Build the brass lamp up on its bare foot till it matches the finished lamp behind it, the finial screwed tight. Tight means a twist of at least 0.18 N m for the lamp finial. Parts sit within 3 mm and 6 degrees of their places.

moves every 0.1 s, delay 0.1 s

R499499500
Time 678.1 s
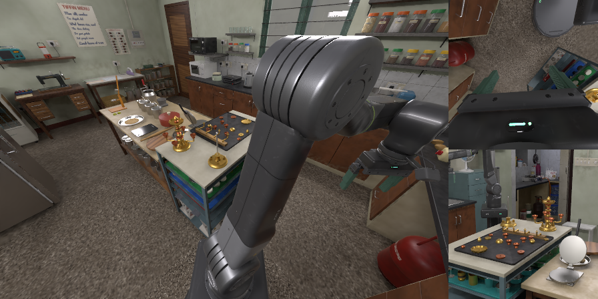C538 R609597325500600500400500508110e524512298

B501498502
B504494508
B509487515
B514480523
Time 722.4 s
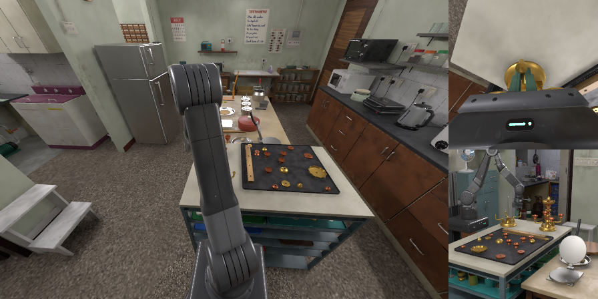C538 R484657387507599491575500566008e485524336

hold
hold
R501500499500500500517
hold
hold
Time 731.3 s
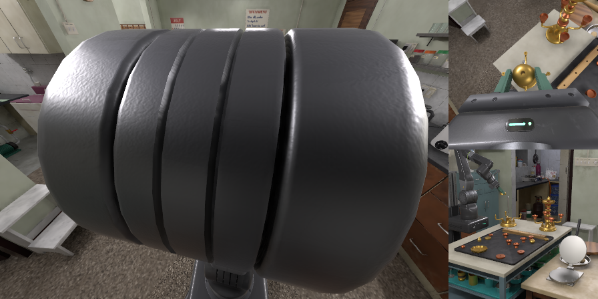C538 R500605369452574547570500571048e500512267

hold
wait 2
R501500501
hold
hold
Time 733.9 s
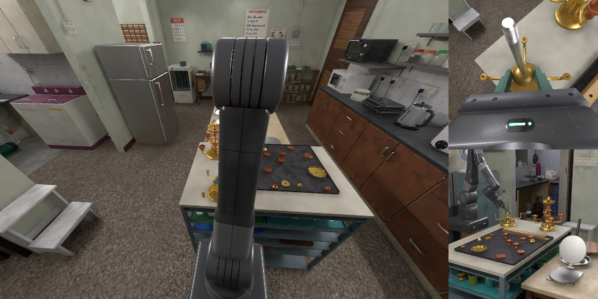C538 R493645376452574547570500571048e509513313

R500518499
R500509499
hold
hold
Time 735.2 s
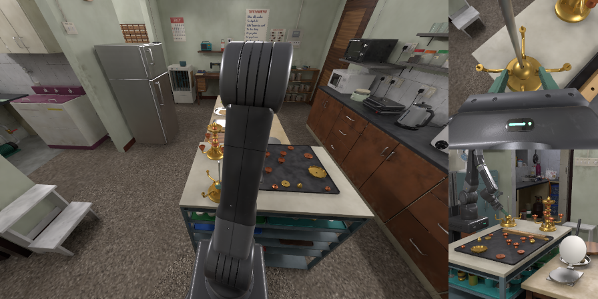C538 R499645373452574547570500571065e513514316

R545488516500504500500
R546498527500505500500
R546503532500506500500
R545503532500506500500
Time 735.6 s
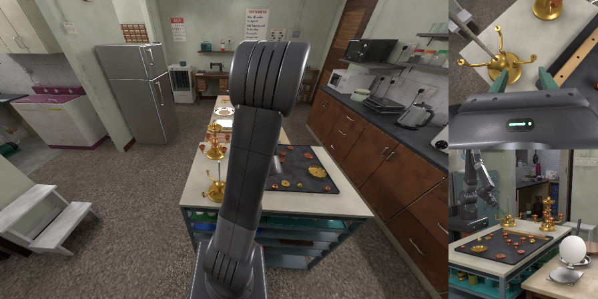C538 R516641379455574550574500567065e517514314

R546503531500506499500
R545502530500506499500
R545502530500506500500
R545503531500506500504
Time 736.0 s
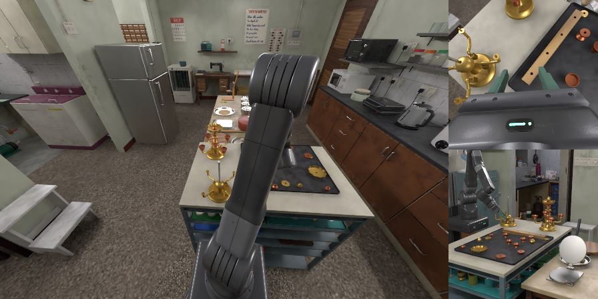C538 R538642394460574553580500560065e526519323

R545503531500506499500
R544502530501507499500
R544502530501507500500
R545502530500506500500
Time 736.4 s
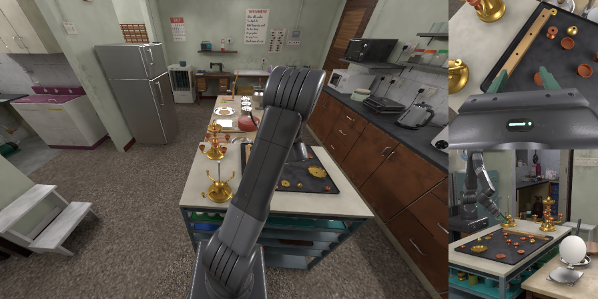C538 R558644407465574557585500552069e536525332

R545502530500506499500
R544502530501506499500
R544502530501506499500
R545502530500506500500
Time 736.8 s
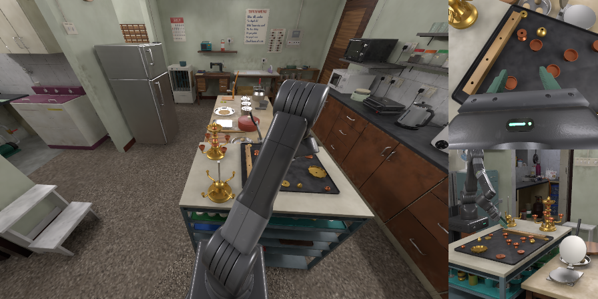C538 R578645420470574559589500545069e546534339

R544502530500506500500
R544502530501506499500
R544501530501506499500
R544501529501506500500
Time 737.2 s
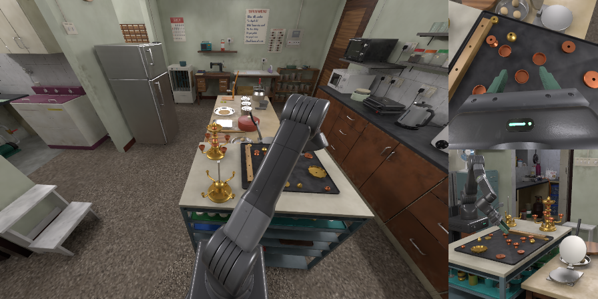C538 R598646434475575562593500537069e555545347

R543502529501506499500
R541502528500506499500
R532501523500505500500
R522500515501504500500
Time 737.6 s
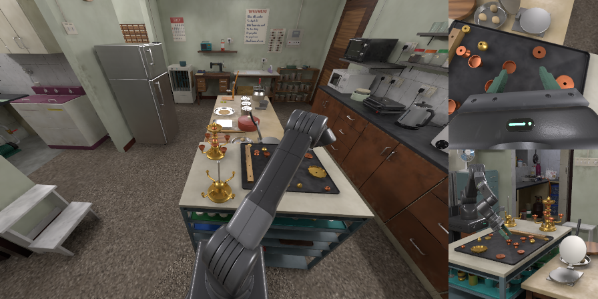C538 R617648446480575563595501530069e563559354

R511499507
hold
hold
hold
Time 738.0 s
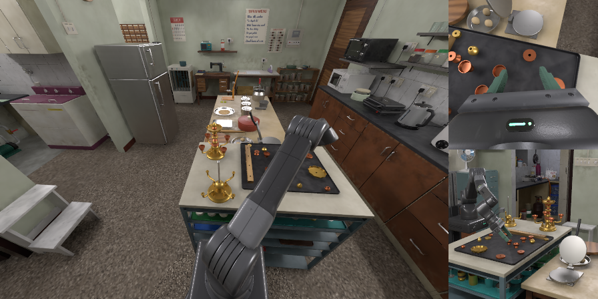C538 R621648449481574564596500527069e566565356

hold
R499498499
R498497499
hold
hold
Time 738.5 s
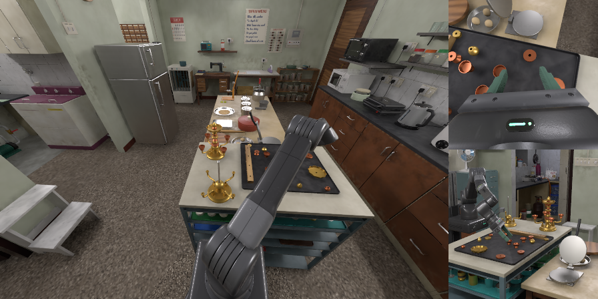C538 R621648449482574564596500527069e566565356

hold
B500496500
B499484500
B498468500
B497456500
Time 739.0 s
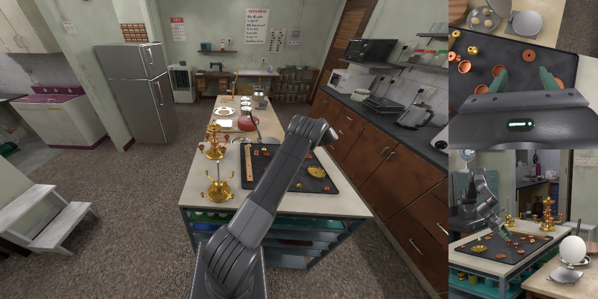C538 R622647449482574564596500527069e568564356

R502500498 B497452499
B498457499
B499469500
B499486500
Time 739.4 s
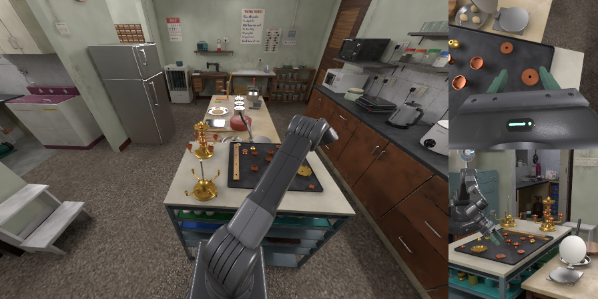C538 R621648449481574565596500527069e565564356

hold
hold
hold
hold
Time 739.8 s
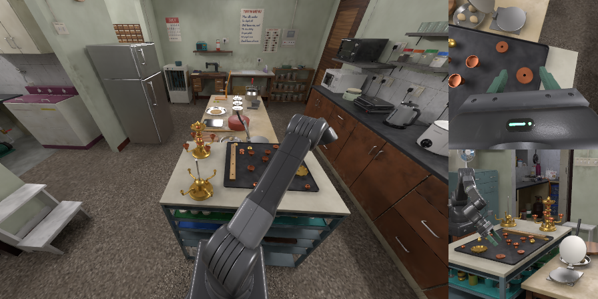C538 R621647449482574565596500527069e566564356

hold
hold
hold
R498514501
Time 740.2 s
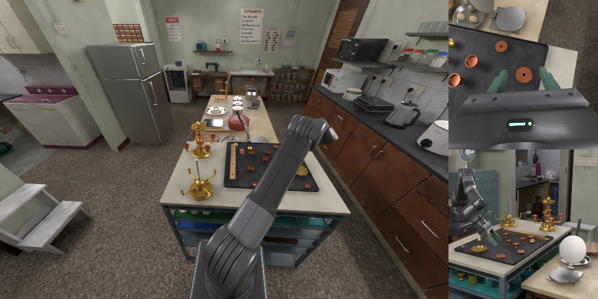C538 R621648449482574564596500527069e566564356

R496529503
R495536506
R496531506
R497524505
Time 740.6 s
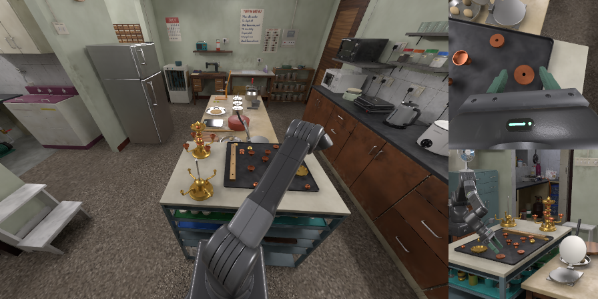C538 R620660451481574564596500527069e567570359

R497516504
R497507502
hold
R499499499
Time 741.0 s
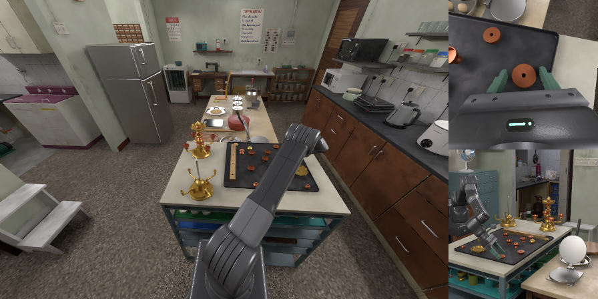C538 R619666453482574564596500527069e568575361

R499499499500500499460
R499499499500500500460
R499498499500500500460
R500499499500500500460
R499499499500500500490
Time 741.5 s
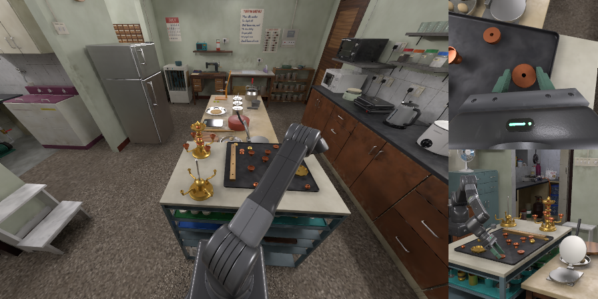C538 R619666453482574564596500527049e568575361

R499499499500500500490
R499499499500500500490
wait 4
R499481499
R498463498
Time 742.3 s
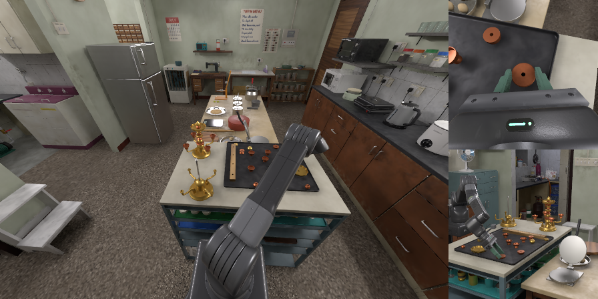C538 R619666453481574564596500527049e568575361

R492450495500499499500
R484451491500497500500
R471459484500496500500
R460472477500494500500
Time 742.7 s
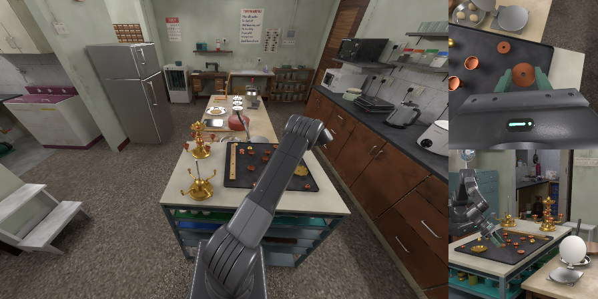C538 R616648451481574564596500529049e564563357

R453480474500493500500
R451484473500493500500
R451486473500493500500
R451486472500493501500
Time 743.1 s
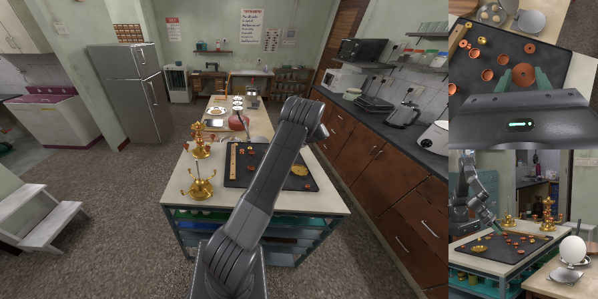C538 R598639441476574562593499537049e553545349

R451486472500493501500
R451486472500493500500
R451486472500493500500
R450486472500492500500
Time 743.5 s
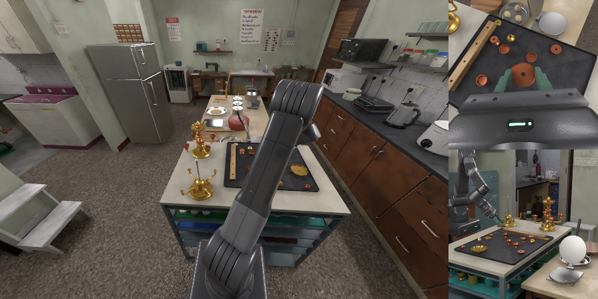C538 R577633429469574560589499546049e542532340

R450486473499492500500
R451486472499493500500
R451485472500493500500
R451485472500493501500
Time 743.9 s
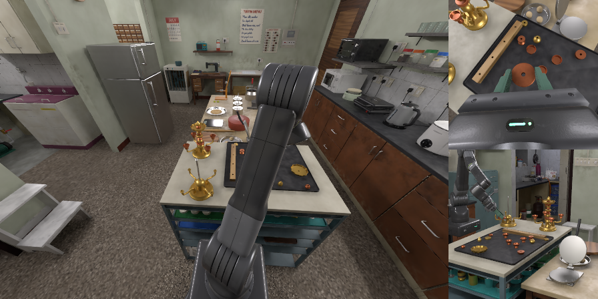C538 R556627417464575556583499555049e530523330

R452486472500493501500
R452486473500493500500
R451486473500493500500
R451486472500493500500
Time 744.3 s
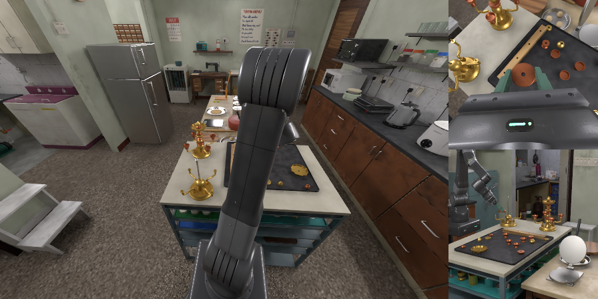C538 R535621406458574552577499563049e519515317

R451486472500493501500
R451486472500492501500
R452486472500492500500
R452486472500493500500
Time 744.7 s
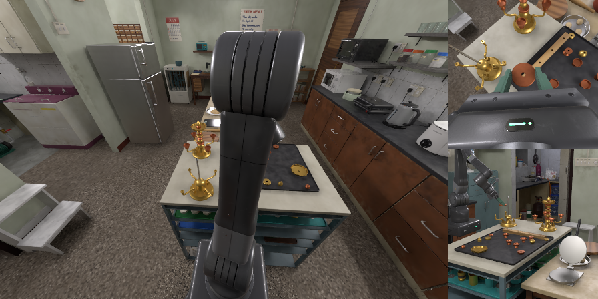C538 R514616394453574547570499571049e509511302

R452486472500493501500
R452486473500493501500
R453486473500493500500
R455486474500493500500
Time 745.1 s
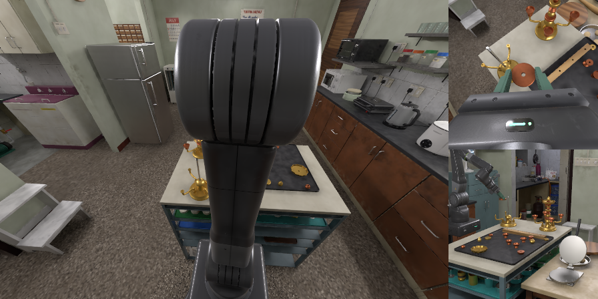C538 R493610383448574542563499578049e504510285

R464489480500495501500
R476492486499496501500
R488496494
R496498499
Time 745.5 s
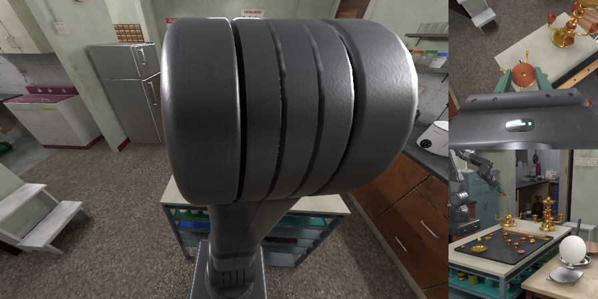C538 R478605374445574538556500583049e506511273

hold
hold
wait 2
R501500500
R501501500
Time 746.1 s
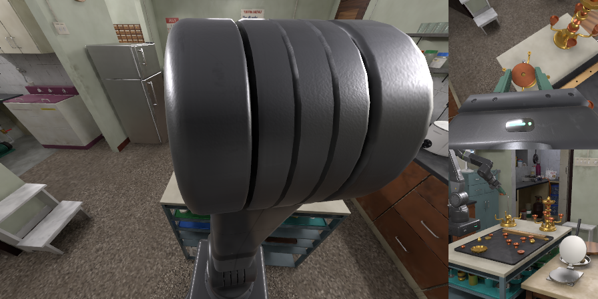C538 R477605373445574537556500583049e506511273

hold
hold
hold
R492500506
R484501512
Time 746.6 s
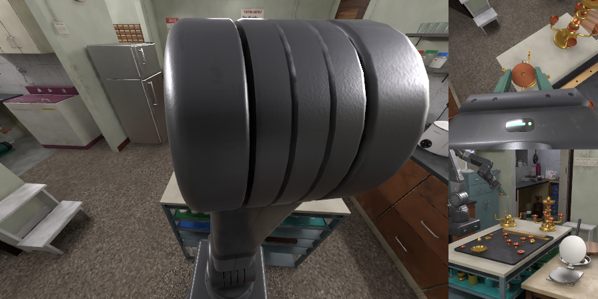C538 R477605373445574537556500583049e506511273

R481503514
R484504512
R489504507
R495504503
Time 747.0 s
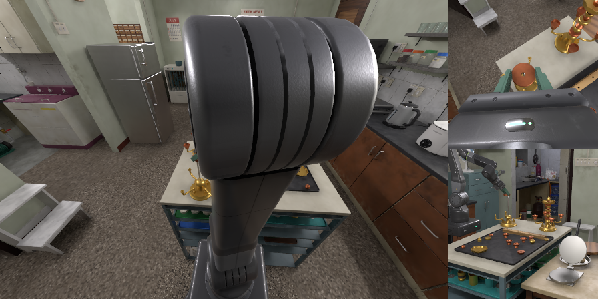C538 R470607379445575537556500583049e506510279

R499506501
R500510500
R500518500
R501527500
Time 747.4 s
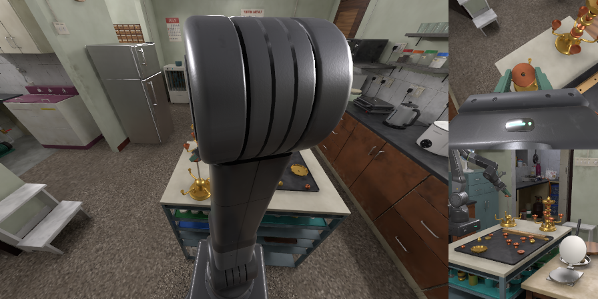C538 R468610380445574537556500583049e505510283

R501533500
R501537500
R500538500
R500538500
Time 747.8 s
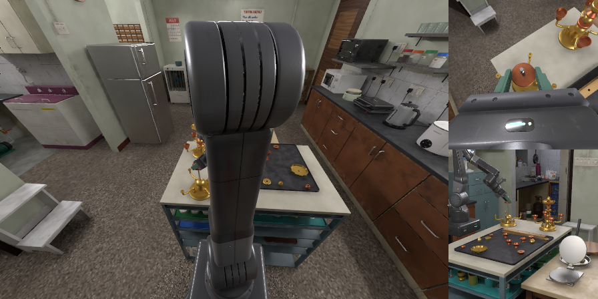C538 R468624380445574537556500583049e503510295

R501538500
R501536500
R501529500500500500500
R500521500
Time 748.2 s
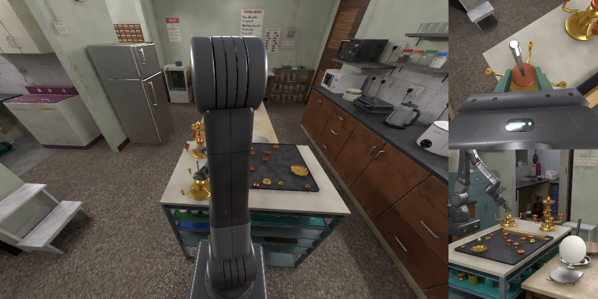C538 R468641380445574537556500583049e501513314

R500511500
hold
hold
R500500500500500500514
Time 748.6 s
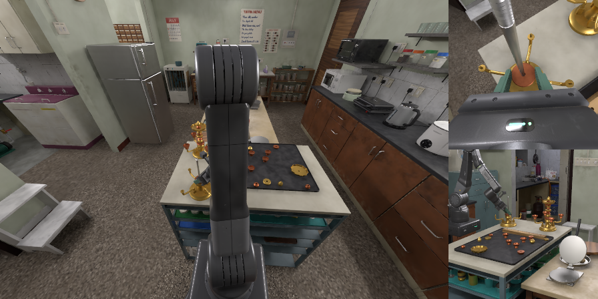C538 R468646380444574537556500583049e501516321

R500500500500500500511
hold
hold
R502497498
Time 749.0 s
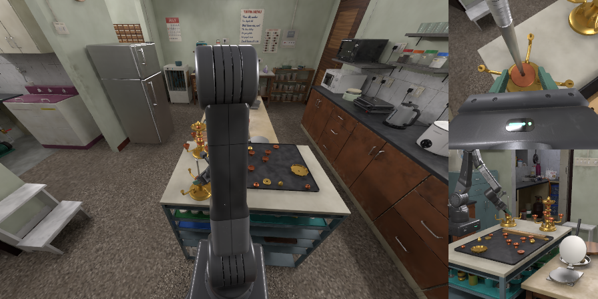C538 R468646380444574537556500583063e500516321

R510487493
R519477490
R530475497501502500500
R537480511500504499500
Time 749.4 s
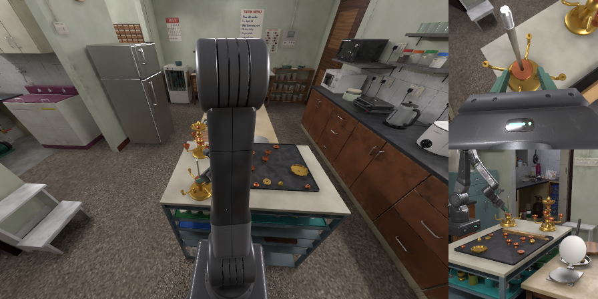C538 R474640377444574538556500583060e502513313

R537492527500506499500
R534504538500507500500
R533509543500507500500
R533509543500507500495
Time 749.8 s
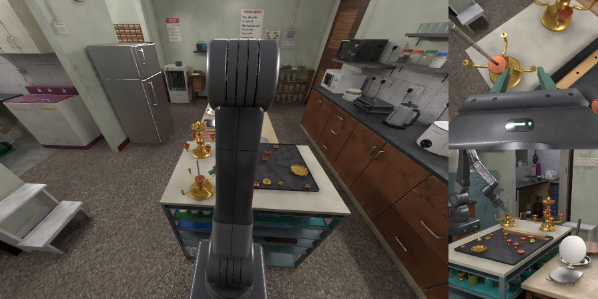C538 R490638390448574543563500577060e507514314

R532509541500507500500
R532509541500507500500
R532508542501507499500
R532508542501507499500
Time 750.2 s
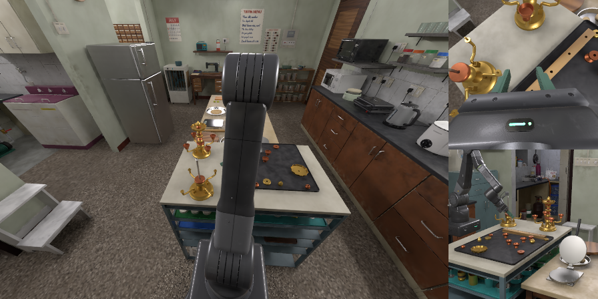C538 R504642408452574547571501571055e512519329

R532508541500507500500
R532508541500508500500
R532508541501508500500
R532508541501507499496
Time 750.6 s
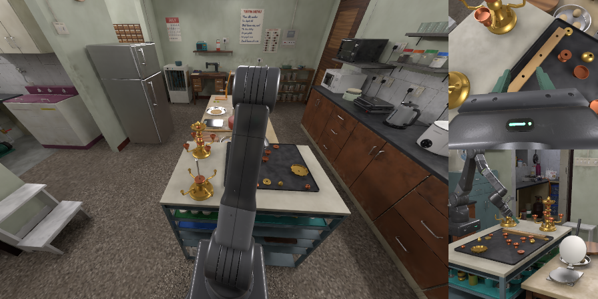C538 R518646426458574552578500563055e519526342

R532508541501507499500
R532508541500507500500
R532508541500507500500
R531508541501507499500
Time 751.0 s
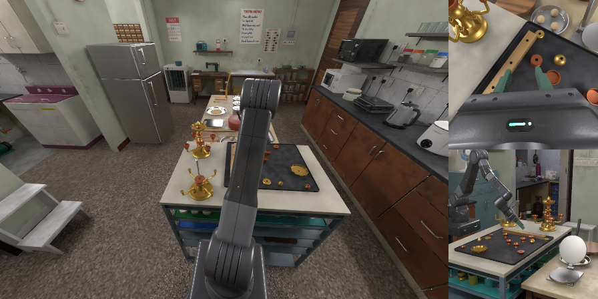C538 R533650444463575556584501555051e525535353

R531507540501507499500
R530507538501507500500
R523505530501506500500
R515503520501504500500
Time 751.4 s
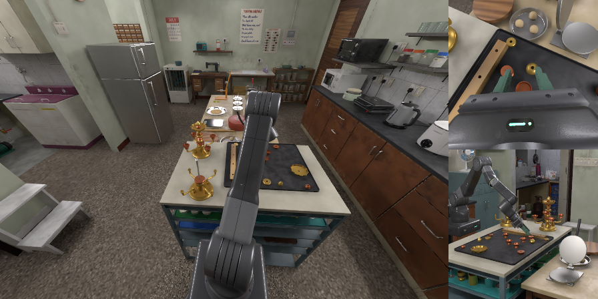C538 R546653461469574559589500546051e530546363

R507500510
R502500503500501499500
hold
hold
